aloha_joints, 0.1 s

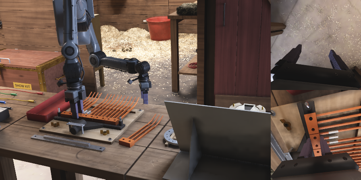R joints 1 132 -95 115 3 17 118, 14 -653 898, 0 0 -100, 51 86 0, 29. L joints 10 -9 -41 80 -5 -94 47, 385 -72 699, 0 0 -100, 0 100 0, 94. Torso joints 397. Base. Camera 143 -2182 1561, 8 93 -35, 99 -11 -6
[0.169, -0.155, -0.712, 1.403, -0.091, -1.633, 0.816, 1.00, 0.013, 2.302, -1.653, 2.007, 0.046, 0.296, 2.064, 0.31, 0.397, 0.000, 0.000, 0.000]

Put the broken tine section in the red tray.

[0.169, -0.156, -0.712, 1.403, -0.091, -1.633, 0.816, 1.00, 0.014, 2.307, -1.653, 2.009, 0.046, 0.300, 2.064, 0.00, 0.397, 0.000, 0.000, 0.000]
